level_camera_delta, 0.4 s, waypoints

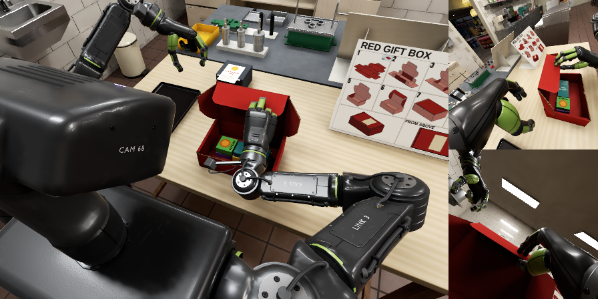R 68 496 545, 24 33 91, 8 -94 32, 11, tips 14 36 124, 22 60 126, 5 63 126, -10 43 56, -22 42 51. L -123 434 690, 15 95 -28, -96 7 -27, 51, tips 15 -13 124, 23 -80 125, 6 -80 125, -10 -40 66, -22 -39 59. Base. Camera 1549, -4 77 64, 100 5 0

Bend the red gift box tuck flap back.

R500525505496501501532t500485500i501518498m502515498r500498507l501498506 L499500500501500500499t500499500i500500500m500500500r500499498l500500500 B500500500
